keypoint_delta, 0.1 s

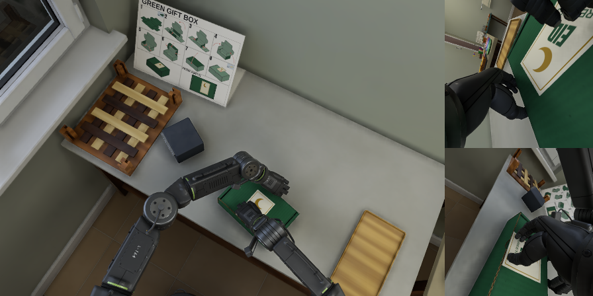R 78 1222 249, 8 99 6, -63 1 77, 34, tips 13 17 105, 17 62 105, 3 65 107, -11 63 102, -23 64 92. L 179 1254 370, 23 93 30, -78 -1 63, 40, tips 13 -13 105, 18 -65 106, 3 -66 105, -10 -66 102, -23 -68 92. Base. Camera 1316, 0 93 38, 100 0 0

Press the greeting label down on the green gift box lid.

R477505473527493542532488534t500501500i500500500m500497499l500500500 L500500500504501497497500503t500500500i501499500m500499500r500500500l500500500 B500500500
